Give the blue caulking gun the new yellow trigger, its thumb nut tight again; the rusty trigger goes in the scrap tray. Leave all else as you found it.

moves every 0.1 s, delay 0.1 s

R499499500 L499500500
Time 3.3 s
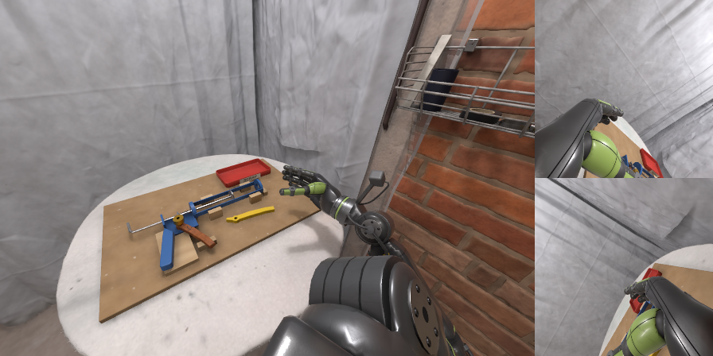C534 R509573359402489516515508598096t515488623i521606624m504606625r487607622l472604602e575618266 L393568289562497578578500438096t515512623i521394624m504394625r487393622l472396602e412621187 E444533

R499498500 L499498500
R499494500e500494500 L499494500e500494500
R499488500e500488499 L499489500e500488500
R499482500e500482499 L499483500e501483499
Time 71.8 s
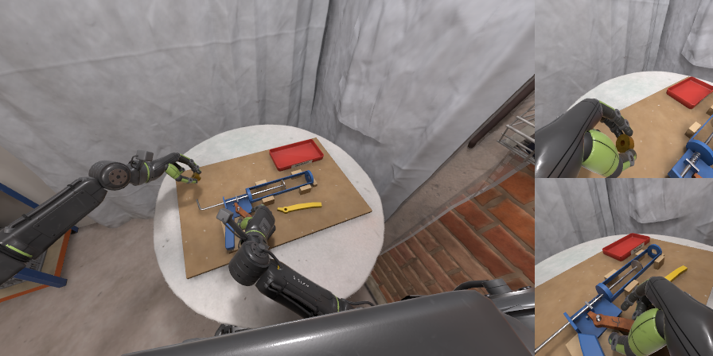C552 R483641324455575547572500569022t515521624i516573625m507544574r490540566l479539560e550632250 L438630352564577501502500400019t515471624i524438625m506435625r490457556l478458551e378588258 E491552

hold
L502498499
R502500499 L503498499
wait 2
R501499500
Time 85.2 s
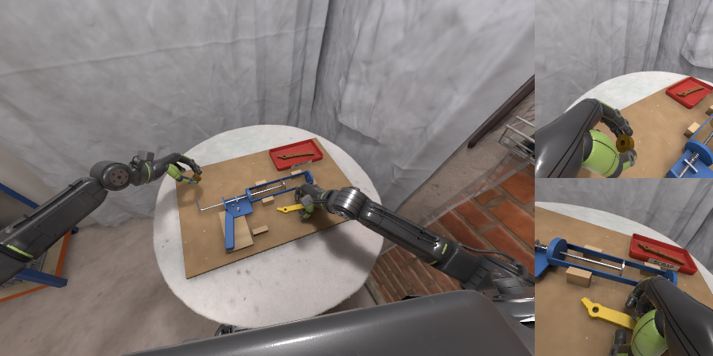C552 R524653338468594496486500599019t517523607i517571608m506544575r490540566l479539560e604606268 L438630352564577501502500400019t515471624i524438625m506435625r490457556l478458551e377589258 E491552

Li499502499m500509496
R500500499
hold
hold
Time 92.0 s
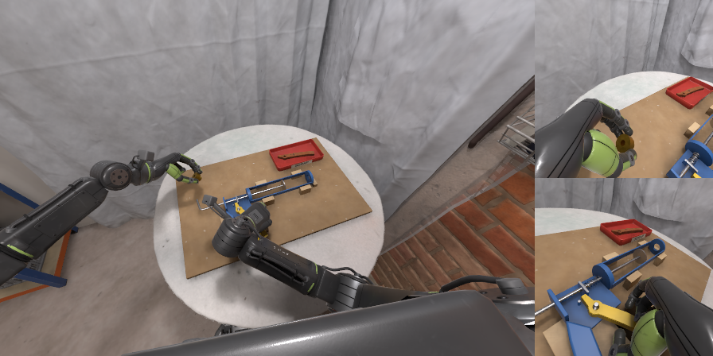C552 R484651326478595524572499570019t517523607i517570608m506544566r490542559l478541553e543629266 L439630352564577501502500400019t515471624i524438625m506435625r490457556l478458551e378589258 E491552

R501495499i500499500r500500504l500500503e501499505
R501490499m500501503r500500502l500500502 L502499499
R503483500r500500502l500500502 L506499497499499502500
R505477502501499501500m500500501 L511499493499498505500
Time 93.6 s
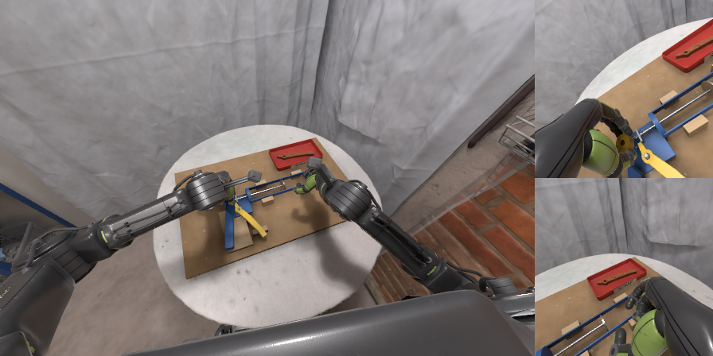C552 R524625346442575533550501586018t517524606i517570608m506544574r490540566l478539559e593616263 L469636334511599502531498405019t515470624i524438625m506435625r490457556l478458551e400599278 E491552

R528489513505495507500 L512509492498496508500t499490498i500502500m500509497
R518492508504497504500 L507505495499497505500t499490497
R507495504502498502500 L502503497
hold
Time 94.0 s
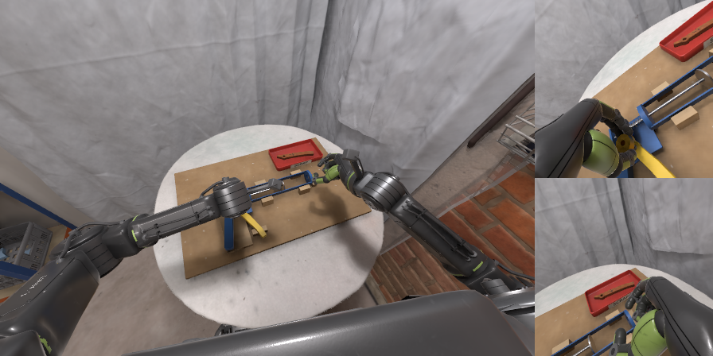C552 R535620351434567533544500590018t517524606i517570608m506544574r490540566l478539559e606606259 L473639332500600500536500407019t515471624i524438625m506435625r490457556l478458551e410602282 E491552

R499499499
hold
hold
hold
L498499500
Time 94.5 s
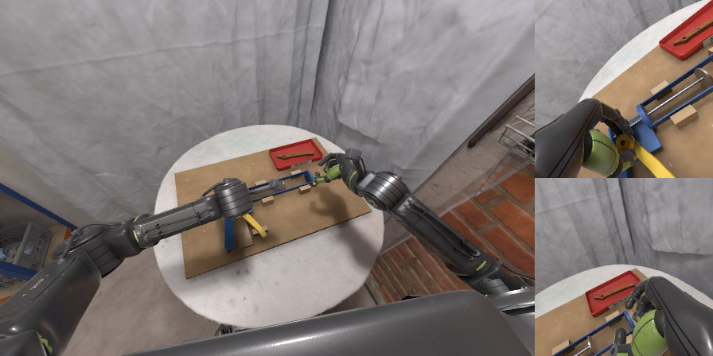C552 R535620352433567532544500590018t517524606i517570608m506544574r490540566l478539559e607605258 L474640332500600500536500407019t515471624i524438625m506435625r490457556l478458551e411602282 E491552

R498499498 L497499500
hold
hold
R499499499
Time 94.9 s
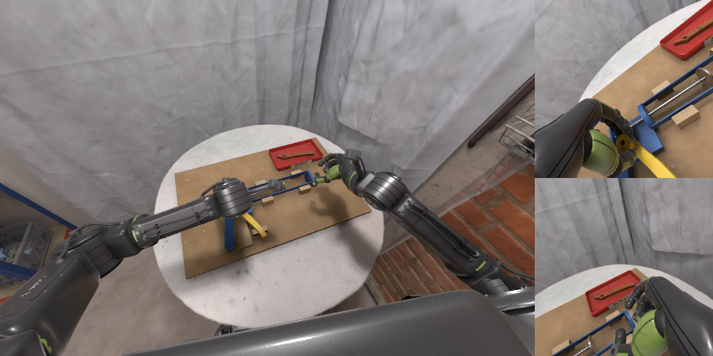C552 R535620351433567532544500590018t517524606i517570608m506544574r490540566l478539559e607605258 L473640332500600500536500407019t515471624i524438625m506435625r490457556l478458551e410602282 E491552

hold
L499500499
L500501499t501489497
L500501498
L500501498
L499502499
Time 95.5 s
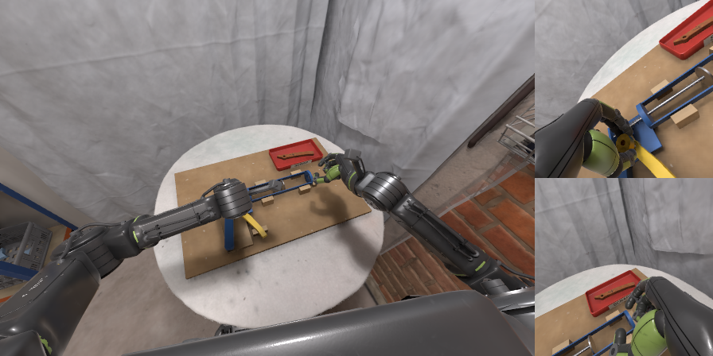C552 R535620351433567532544500590018t517524606i517570608m506544574r490540566l478539559e607605258 L473640332500600500536500407019t516471624i524438625m506435625r490457556l478458551e411602282 E491552

L499502500
L499501499
L499501499
L499501499
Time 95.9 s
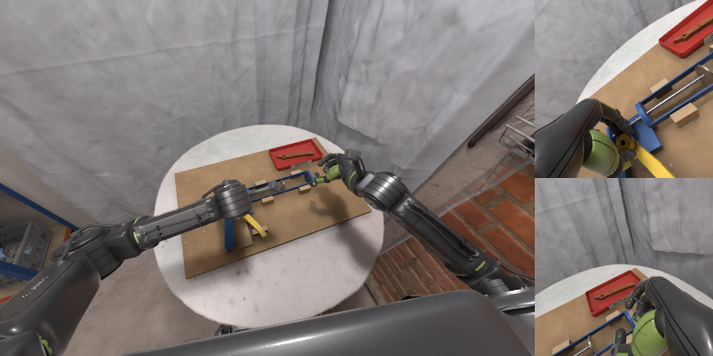C552 R535620351433567532544500590018t517524606i517570608m506544574r490540566l478539559e607605258 L473641332500600500536500407019t516471624i524438625m506435625r490457556l478458551e411603281 E491552

L500501499
L500501499
Lt500488497i499503499m500509496
Lt500487497i499504499
Lt500485496m500510496
Lt500484495i499505498
L499501498500505500500e495496501
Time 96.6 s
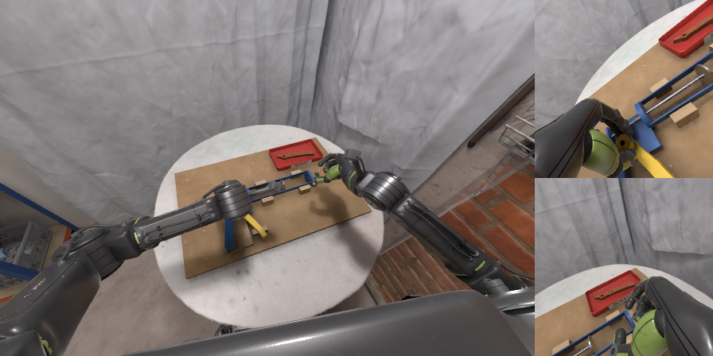C552 R535620352433567532544500590018t517524606i517570608m506544574r490540566l478539559e607605258 L473642332500600500536500407019t516471624i524439625m506435625r490457556l478458551e411603281 E491552

L499501498500514500500i499504499e486492499
L499500498500527500500
L499501497500543500500
L499501496500554500500e458471490
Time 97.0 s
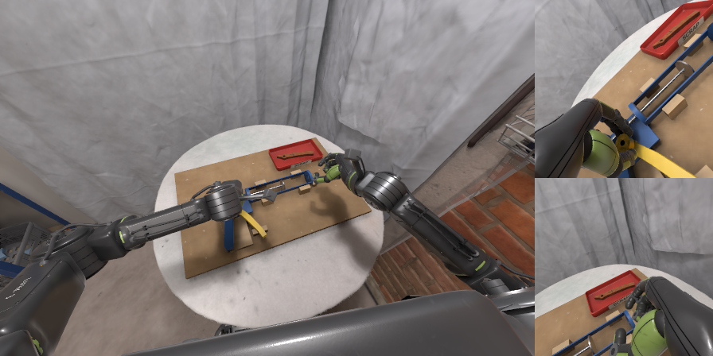C552 R535620352433567532544500590018t517524606i517570608m506544574r490540566l478539559e607605258 L473642332500600500508500400019t516470624i524438625m506435625r490457556l478458551e405600281 E491552

L499500496500556500500e463466494
L498501496500552500500
L498501497500547500500
L498501497500541500500e492469510
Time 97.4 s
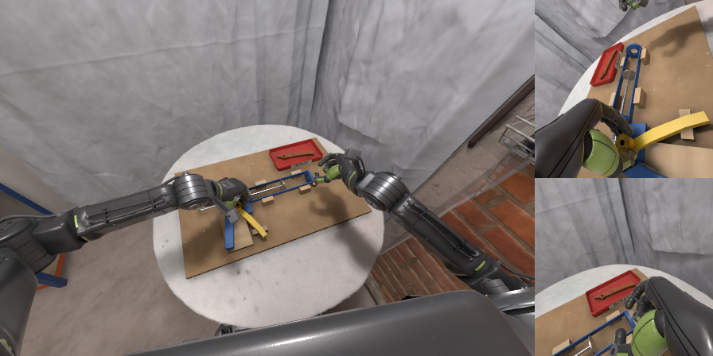C552 R535620352433567532544500590018t517524606i517570608m506544574r490540566l478539559e607605258 L473642331499600500435499424019t516470624i524438625m506435625r490457556l478458551e391587278 E491552

L498500497500538499500
L498500498499536499500
L498501499499537500500
L497500499500539500500
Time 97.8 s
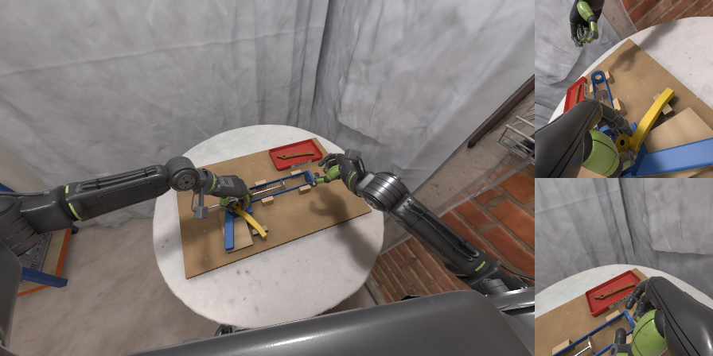C552 R535620351433567532544500590018t517524606i517570608m506544574r490540566l478539559e607605258 L472642331500600500405499470019t516470624i524438625m506435625r490457556l478458551e389576283 E491552

L497500499500542500500
L497501499500549500500
L497501499500556501500
L497501500500558501500
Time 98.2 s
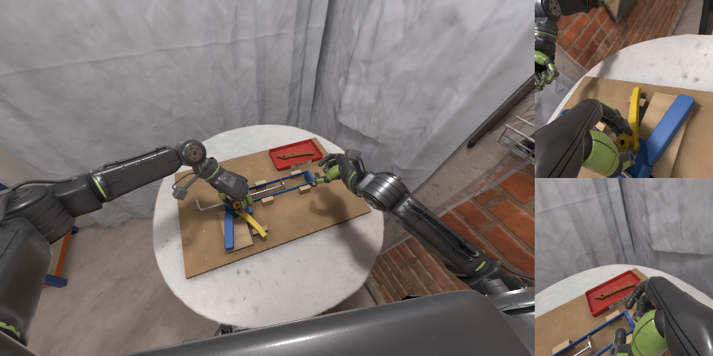C552 R535620351433567532544500590018t517524606i517570608m506544574r490540566l478539559e607605258 L472642331500600500403500526019t516470624i524438625m506434625r490457556l478458551e398578289 E491552

L498501500500558501500e552493528
L498500500500559501500e553486525
L498500500500556501500
L498500500500547501500
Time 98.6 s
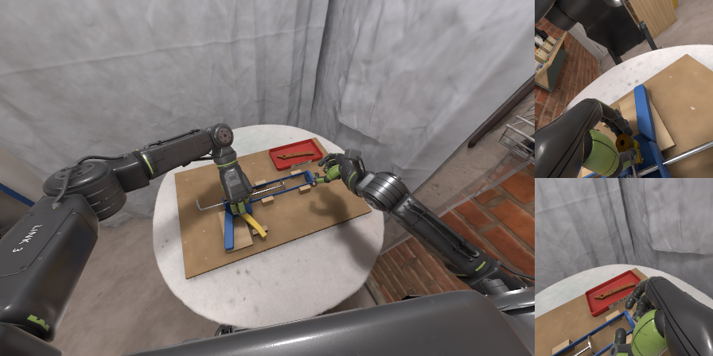C552 R535620351433567532544500590018t517524606i517570608m506544574r490540566l478539559e607605258 L471642331501600500467500594019t516470624i524438625m506435625r490457556l478458551e418575300 E491552

L498500500500534501500t498485496m499511496
L498499499500518501500e515494504
L498497499
hold
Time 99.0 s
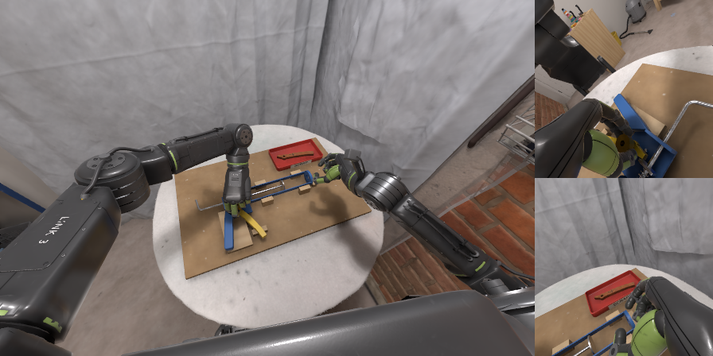C552 R535620351433567532544500590018t517524606i517570608m506544574r490540566l478539559e607606258 L471642332501600499507501600019t515471624i523439625m505435625r490457556l478458551e430573304 E491552

L499497499t499486496i500503499m501510496
Lt499484495i500504498
hold
hold
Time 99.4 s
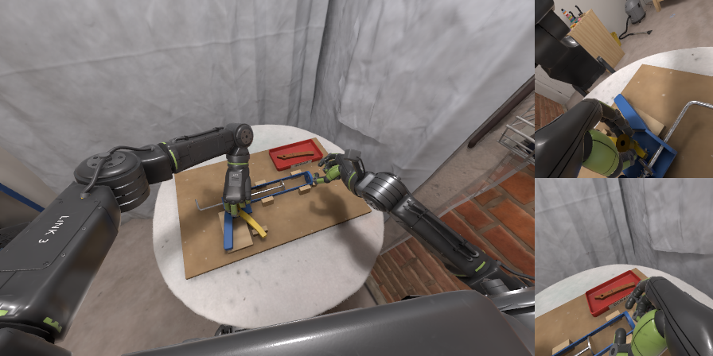C552 R535620351433567532544500590018t517524606i517570608m506544574r490540566l478539559e607605258 L471642332500600499507501600019t515471624i524439625m506435625r490457556l478458551e430572304 E491552

L499497499500497500500t499489497i499503500m499508497
L499497499500492500500t500497499i500501500m500502499
L500498498501481500500t500501500i500499500m500499500
L500498498501468500500t501504500i500496500m500497500
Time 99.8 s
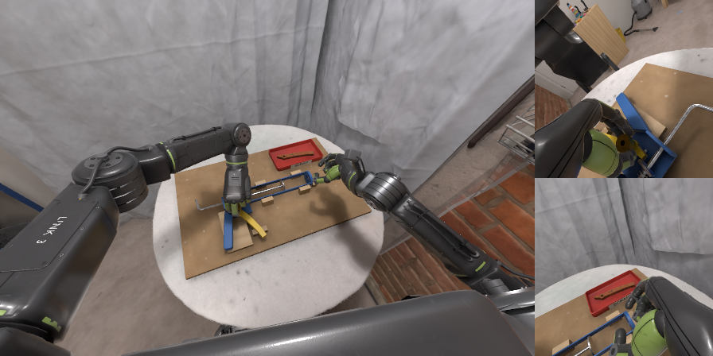C552 R535620351433567532544500590018t517524606i517570608m506544574r490540566l478539559e607605258 L471641332500600500498500600020t515471624i524439625m506434626r490457556l478458551e429573303 E491552

L500498497500455500500t501505500i500493500m500495500e465506490
L500500497500447499500t501505500i499492500m500496499r500500503l500501501
L500500497500443499500t500503500m500498499r500501504l501502505e450506479
L500499498500442499500i500498500r500504505l500502504
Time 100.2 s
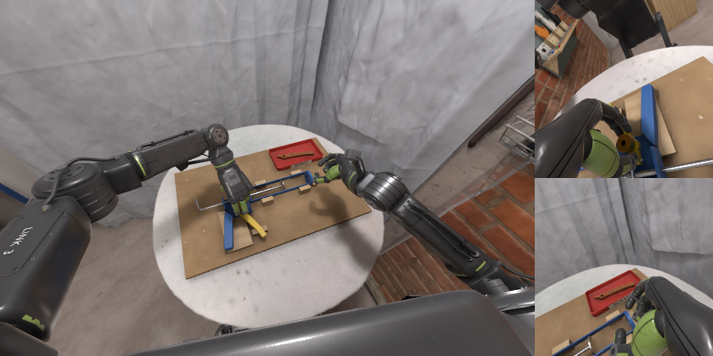C552 R535620351433567532544500590018t517524606i517570608m506544574r490540566l478539559e607605258 L471641331499600500436500577031t516476624i524431625m506429625r490457557l478459551e415575299 E491552

L501499498500444499500m500501500r500502506l501501506
L501500498501447499500r500500504e461497475
L501500498501452499500r500499503l501500504
L501500499500458499500r500500502
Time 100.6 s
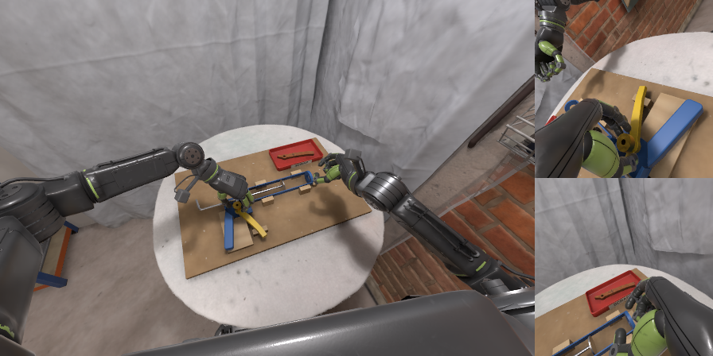C552 R535620351433567532544500590018t517524606i517570608m506544574r490540566l478539559e607605258 L472641331499600500401499515032t515477624i524430625m506429625r490460563l478461557e396575289 E491552

L501500499500462499500
L501499499500465499500
L501499498500466499500r500500501
L501499499500464500500e498518491
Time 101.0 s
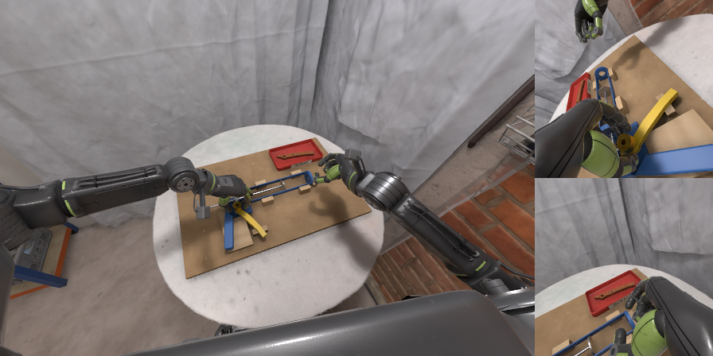C552 R535620351433567532544500590018t517524606i517570608m506544574r490540566l478539559e607605258 L472642331500600500412499453032t515477624i524430625m506430625r490460565l479461559e389573284 E491552

L500500500500460500500
L500500501500455499500
L500499501501451499500
L500499501501447500500e530530507
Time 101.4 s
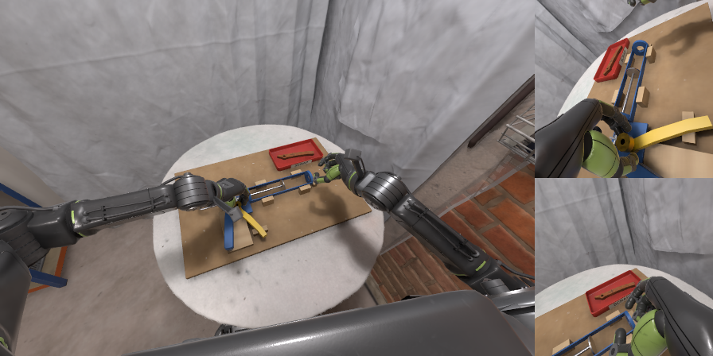C552 R535620351433567532544500590018t517524606i517570608m506544574r490540566l478539559e607605258 L473642331500600499456499410032t515477624i524430625m506430625r490460566l479461559e390582281 E491552

L500499501500445500500
L500499501500453500500
L499500499500465501500e531516510
L499500499500481501500
